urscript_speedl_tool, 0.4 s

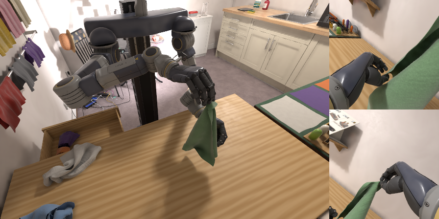R 121 287 358, 50 67 -55, 46 -74 -50, 0, tips 16 43 122, 21 56 125, 4 54 124, -13 52 122, -28 53 109. L 188 519 367, -12 42 -90, -98 9 18, 11, tips 15 -35 124, 21 -60 125, 4 -61 125, -13 -57 122, -28 -59 109. Base. Camera 1449, -2 67 74, 100 3 0

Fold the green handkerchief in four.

speedl(in_tool([0.000, 0.000, 0.000, 0.00, 0.00, 0.00]), a=5) # right
rq_move(255) # right
set_thumb([0.000, 0.000, 0.000]) # right
set_index([0.000, 0.000, 0.000]) # right
set_middle([0.000, 0.000, 0.000]) # right
set_ring([0.000, 0.000, 0.000]) # right
set_little([0.000, 0.000, 0.000]) # right
speedl(in_tool([0.000, 0.000, 0.000, 0.00, 0.00, 0.00]), a=5) # left
rq_move(239) # left
set_thumb([0.000, -0.001, 0.002]) # left
set_index([0.000, 0.003, 0.000]) # left
set_middle([0.000, 0.002, 0.000]) # left
set_ring([0.000, -0.006, 0.000]) # left
set_little([0.000, -0.006, 0.000]) # left
set_base([0.000, 0.000, 0.000])
